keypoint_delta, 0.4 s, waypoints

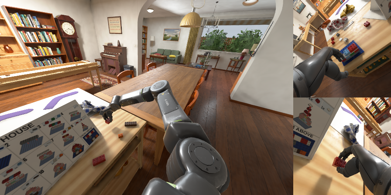R -271 552 558, 0 100 0, -84 0 54, 25, tips 14 25 124, 26 64 126, 7 66 125, -10 40 60, -21 40 54. L -518 482 -274, 0 100 0, 80 0 -61, 42, tips 15 -18 124, 24 -75 125, 7 -75 126, -10 -41 66, -21 -39 60. Base. Head -58 30. Camera 613, 2 52 86, 100 -4 0

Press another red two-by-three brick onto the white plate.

R493441423489500509512500491t505536486i496480492m499482492r500500498l500501498 L500500499t500500500i500499500m500500500r500500500l500500500 B500500500
